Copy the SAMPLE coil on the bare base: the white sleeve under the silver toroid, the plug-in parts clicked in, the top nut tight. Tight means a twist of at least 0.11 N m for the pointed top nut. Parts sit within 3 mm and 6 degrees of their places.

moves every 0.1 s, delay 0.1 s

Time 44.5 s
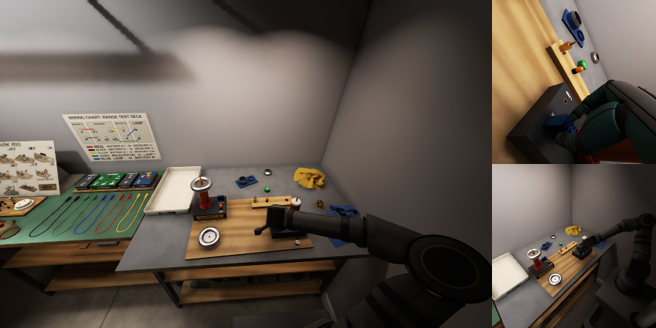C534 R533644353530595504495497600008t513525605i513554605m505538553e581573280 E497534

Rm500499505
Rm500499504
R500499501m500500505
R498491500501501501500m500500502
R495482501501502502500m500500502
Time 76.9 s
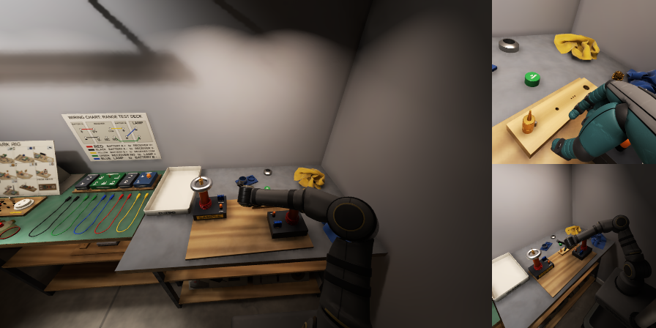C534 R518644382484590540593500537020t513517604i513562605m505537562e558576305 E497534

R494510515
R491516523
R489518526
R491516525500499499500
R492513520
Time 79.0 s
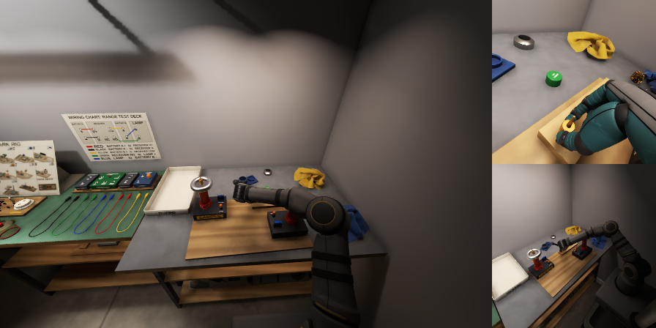C534 R513652394484591539593500538004t513527604i514550605m505537558e551585313 E497534

Rm500500497
R501497499
R502487499
R504475497500501500500m500500498e505490493
R510460493500502500500e509482486
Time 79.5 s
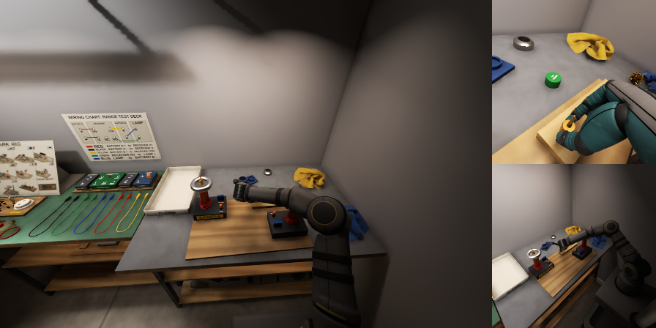C534 R513650394484591539593500538004t513527604i513550605m505537555e552584313 E497534

R517449487500504500500e513475479
R525443481500504500500m500501498e517469471
R530442476500505500500e518468465
R534445472499505500500e518468460
R536448469499505500500e517470456
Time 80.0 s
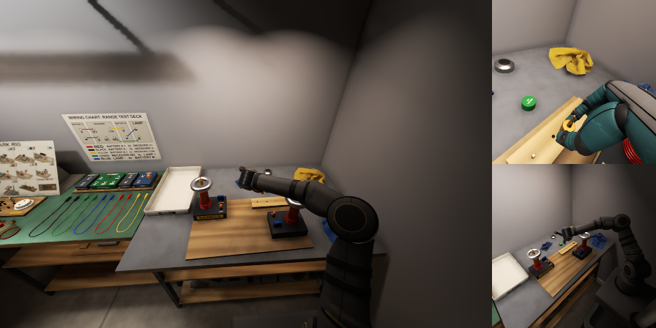C534 R522629387486590541595500532005t513527604i513550605m506538552e557574303 E497534

R539451467499505500500e517473453
R541454466499505500500e517477451
R543459464499506500500e518482450
R544464463499506500500e520489452
R541476464500506500500e521496458
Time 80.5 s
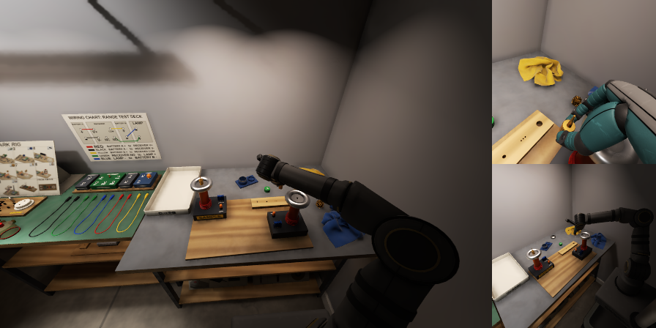C534 R539609372489590541597500525005t513527604i513550605m506538552e565563283 E497534

R536487469500505499500e521502466
R526502477499504499500
R516512486499503500500
R508513494
R503508498
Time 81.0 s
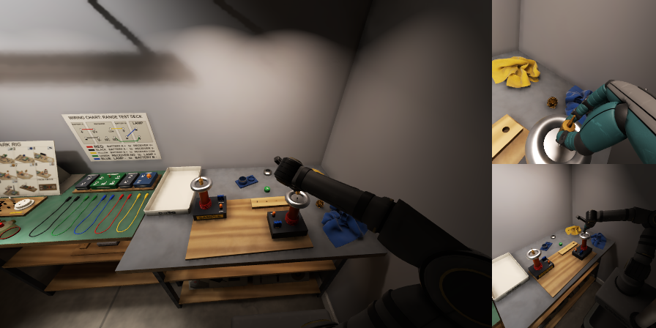C534 R551606361492591541598500519005t513527604i513550605m506538552e572562270 E497534

hold
hold
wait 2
R500500501500500501500
R500501501
R501502501499501502500
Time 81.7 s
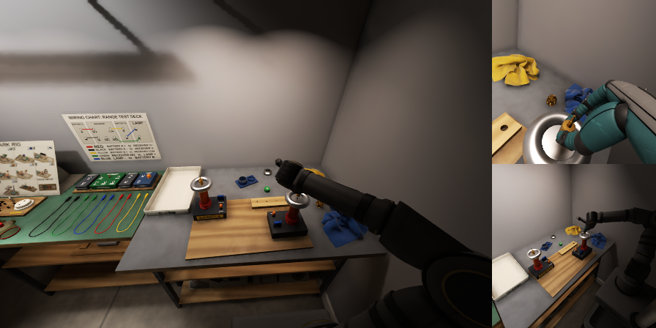C534 R551608361491591541598501519005t513527604i513550605m506538552e573563269 E497534

R501503501499501502500
R501503501499500503500
R500504501500500503500
R500505501
R500506501
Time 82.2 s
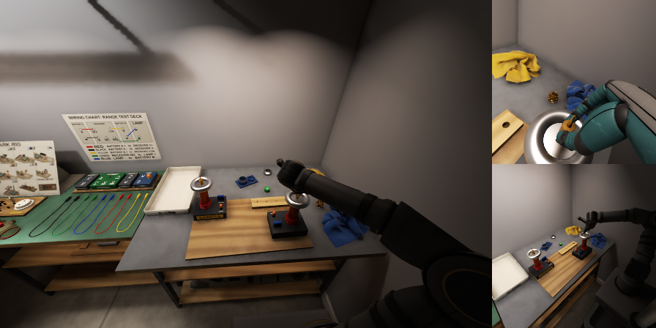C534 R551609361488591541598504518005t513527604i513550605m506538552e574563269 E497534

R500506501
R501505500
hold
hold
hold
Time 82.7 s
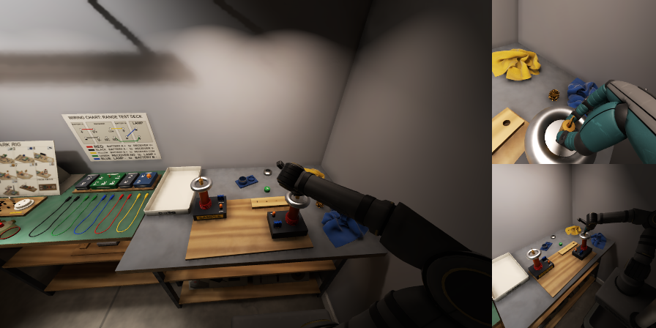C534 R551611361488590541598505518006t513526604i513551606m506538552e574564269 E497534

Rt500505499i501496499
Rt499500500i500500501
Rt500499500i500501500
R500500501499499501500t500499500i500502500
R501500501498494501500t500498500i500502499
R501500501496487501500t500497500i500503500
R502500502494477501500t500496500i500503500
R502500503492469501500t500497500i499503500m500499503
R502499503490461500500i499503500m500498506
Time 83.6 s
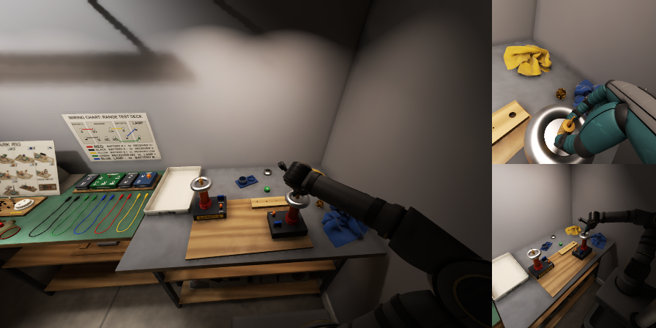C534 R551611361480592533594507535012t513522604i513555605m506538552e578566268 E497534

R502499504488456499500m500499507e528531504
R501499504488451497500i500502500e525532511
R500500505488447495500m500501503e521532518
R499500505489442492500m500500502e516530523
R497500504490438490500m500500502e509528530
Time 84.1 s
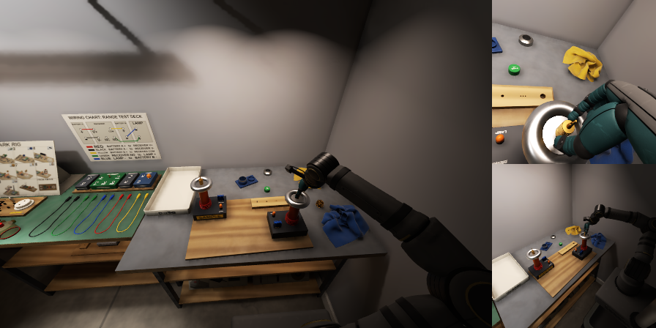C534 R551611362473596499551516585014t513521604i513558605m506537560e589578270 E497534

R496500503492435488500e504526532
R496501502494433487500m500500502e499523533
R496501501497432487500e496520532
R496500500500432488500e493517531
R496500499502432489500e493516526
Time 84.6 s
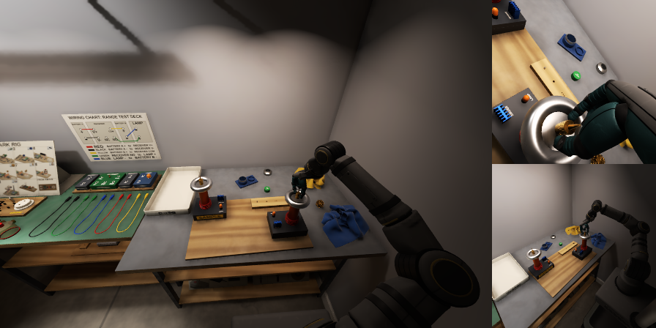C534 R551611362505597476463524590014t513521604i513558605m506536562e591589283 E497534

R497500498504432490500e493515522
R497500497506431492500
R498500496507431494500e493503512
R500500496507432496500e493494506
R501500496507436498500e492488504
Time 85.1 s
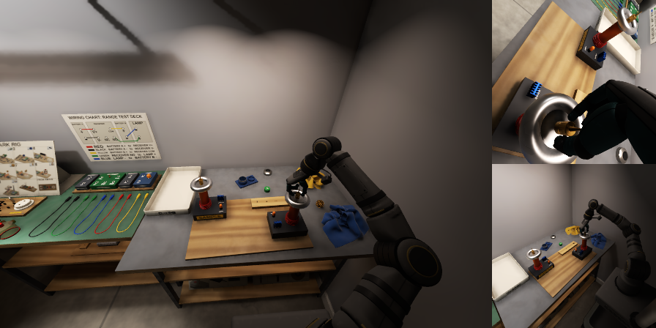C534 R550611361529596500408528528014t513521604i513558605m506536562e588595293 E497534

R502500497505442500500e492486500
R502500498504452501500e491484500
R501499499503469501500
hold
R500500500500495500500
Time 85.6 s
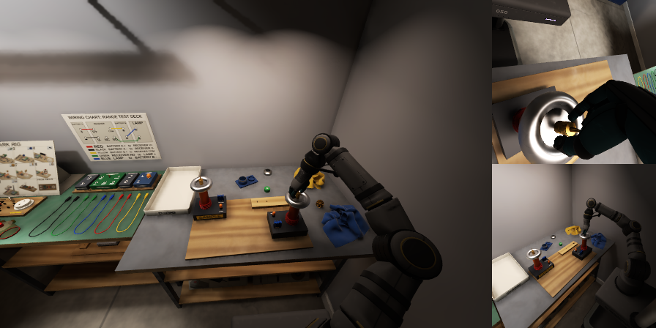C534 R550611361517594529416530454014t513521604i513558605m506536562e585589293 E497534

hold
hold
Rt500503500i500498500
R501499500t500505500i500493500
Rt500505500i501490500
R501499500500501500500t500504500i500496500
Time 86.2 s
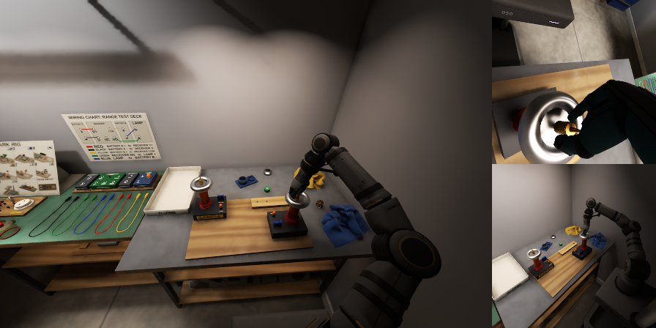C534 R550611361517594529417530452011t513523604i513556605m506536562e585589294 E497534

R500500501500507500500t500504500i500501500
R499500501499516499500t500502499i500497499
R499500502498528499500t500506498i501492498m500500498
R498500502497539499500t501509497i502487496m500500497
R499500503497552500500t501510497
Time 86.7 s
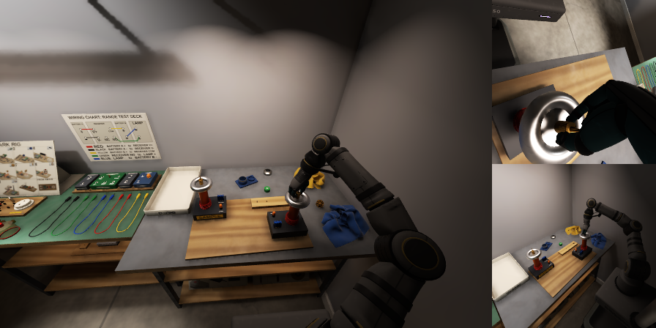C534 R551611361522594525411530466006t512526604i513553605m506537562e585587292 E497534

R499499504496562500500m500500497e500479479
R500499505496569501500t502510497m500500497e496475478
R501499505495572502500e491472478
R502499505496573503500m500500497e486469477
R503499504497574504500e480468478
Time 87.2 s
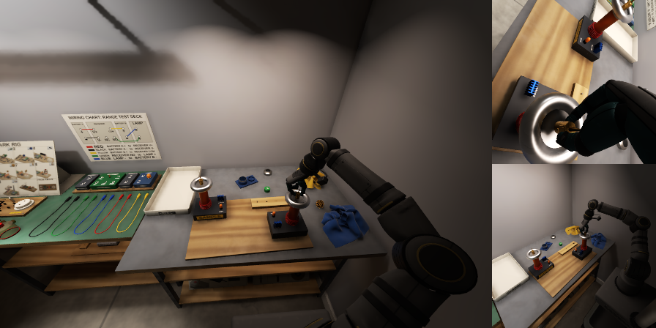C534 R550612361531595497412530537005t512526604i513551605m506537558e584578284 E497534

R504499503498574505500e475467479
R505499502499574505500m500500498e470467480
R505499501500573505500e466468483
R505499500501573505500e461470486
R505499499502574505500m500501498e458474489
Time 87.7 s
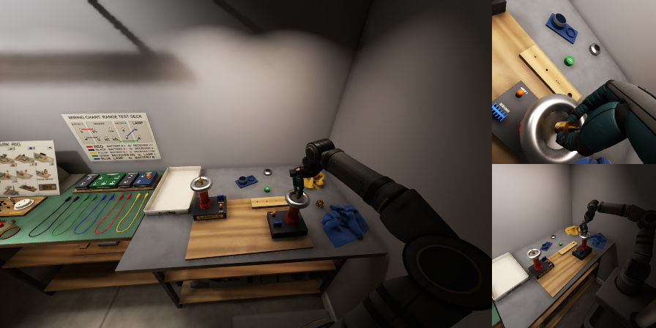C534 R551611362505595470491530595005t513526604i513551605m506537555e573564275 E497534

R504499498503574505500e457478494
R503499497504574504500e460483498
R502499496505574503500
R501499496506574501500
R500499496506574500500e486501515
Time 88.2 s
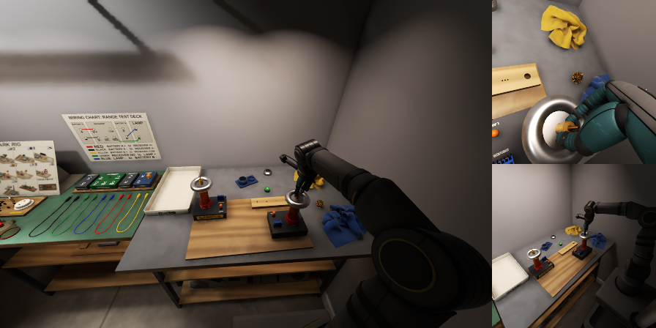C534 R551612361470595492584530545006t513526604i513551605m506538553e556555273 E497534

R499499496506572499500e496506521
R498499496505570499500e501509526
R498499497504563498500e501510527
R498500498503553498500
R499500499502534498500
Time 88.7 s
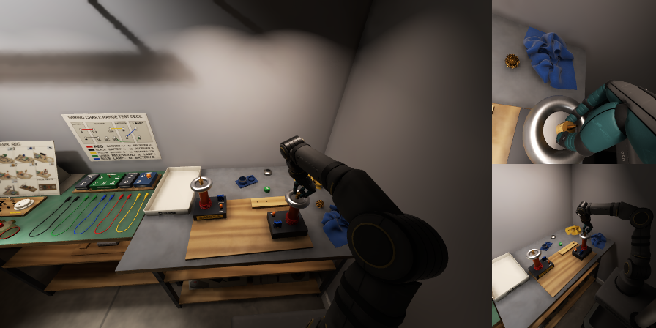C534 R551611361480594526586530459005t512526604i513551605m506538553e553557282 E497534

R499499500501517499500
R500499500
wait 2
Rt502508498i501493498
Rt501503499i501498499
Rt500499500i500501500
R501499500500499500500t500499500i500501500
R501499500500493500500t500498500i500502500
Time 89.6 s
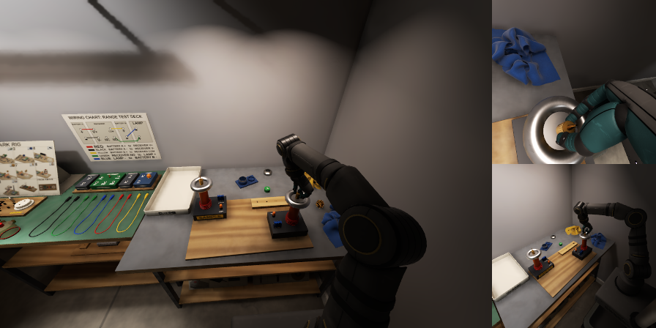C534 R551612361494594533565529430007t512525604i513552605m506538553e552559286 E497534

R502500501499485501500t500498500i500502500
R502500501498472502500t500496500i500503500
R502500502497461502500t500497500e501493482
R502499502497448502500i500502500m500499503
R502499503496438501500t501499500i500502500m500499506e502492476
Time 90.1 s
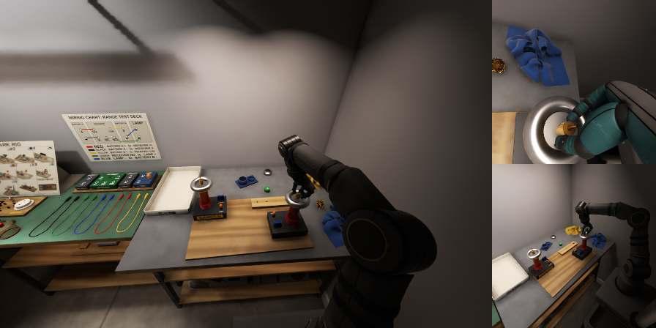C534 R551612361484594528581529449012t512522604i513555605m506538553e552557282 E497534

R502499504495431501500m500498506
R502500505494428500500m499499506
R501500505495427498500i499501500m499500504e517501487
R499500504496426497500m500501503e527507492
R498499504497426497500e536513497
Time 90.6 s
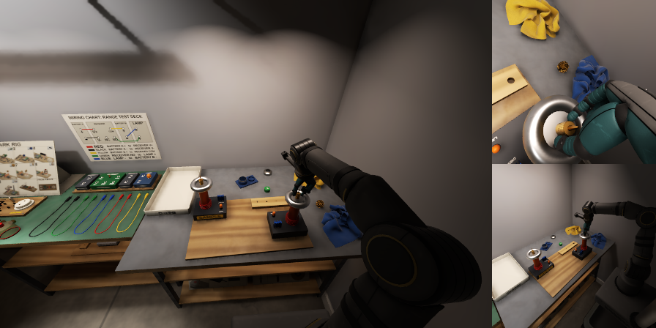C534 R551612362470595495588530538013t513521604i513558605m505536560e555555274 E497534

R497499503497426496500e541519503
R497499502498426495500m500500501
R497500501499426495500
R497500500500427495500e538531515
R497500499501427495500
